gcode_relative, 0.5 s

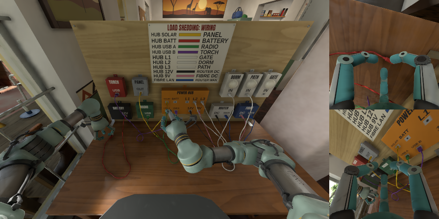R 543 -16 258, 95 31 0, 5 -16 -99, 32, tips 0 -24 146, 21 12 147, -20 12 146. L 593 389 41, 0 -1 -100, 74 67 -1, 30, tips 0 23 133, 20 -11 133, -20 -12 133. Base. Head 0 36. Camera 114 1 607, 81 0 -59, 0 -100 0

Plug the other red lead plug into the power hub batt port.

T1 G91 G1 X0.0 Y0.0 Z0.0 A0.0 B0.0 C0.0 S32.2
T2 G91 G1 X10.9 Y3.0 Z5.0 A0.3 B-0.2 C4.4 S30.3
